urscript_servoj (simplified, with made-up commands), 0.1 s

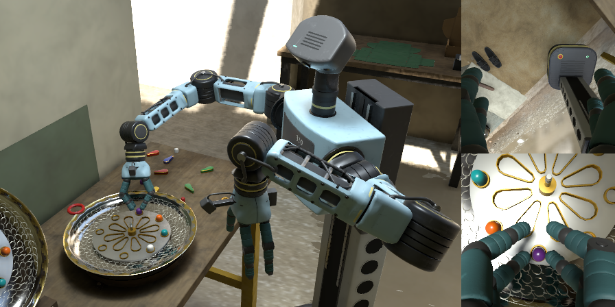R joints 91 51 -102 89 110 -60 41, 537 -179 106, 8 43 -90, 98 -18 0, 15, tips 19 -15 131, 19 16 131, -19 16 131, -19 -17 131. L joints 161 74 -131 117 118 -108 131, 352 324 335, 0 0 -100, 0 -100 0, 112, tips 19 66 131, 19 -66 131, -19 -66 131, -19 66 131. Torso joints 677. Base. Camera 567 944 919, -24 -83 -50, -96 27 1
right: servoj([1.5844, 0.8988, -1.7730, 1.5549, 1.9236, -1.0558, 0.7163])
right: rq_move(220)
right: set_thumb([0.019, -0.015, 0.131])
right: set_index([0.019, 0.016, 0.131])
right: set_middle([-0.019, 0.016, 0.131])
right: set_ring([-0.019, -0.017, 0.131])
left: servoj([2.8156, 1.2901, -2.2855, 2.0504, 2.0672, -1.8778, 2.2920])
left: rq_move(0)
left: set_thumb([0.019, 0.066, 0.131])
left: set_index([0.019, -0.066, 0.131])
left: set_middle([-0.019, -0.066, 0.131])
left: set_ring([-0.019, 0.066, 0.131])
set_torso([0.677])
set_base([0.000, 0.000, 0.0000])

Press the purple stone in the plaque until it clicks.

right: servoj([1.5788, 0.8969, -1.7735, 1.5487, 1.9235, -1.0526, 0.7105])
right: rq_move(241)
right: set_thumb([0.019, -0.010, 0.131])
right: set_index([0.019, 0.011, 0.131])
right: set_middle([-0.019, 0.011, 0.131])
right: set_ring([-0.019, -0.013, 0.131])
set_base([0.000, 0.000, 0.0001])
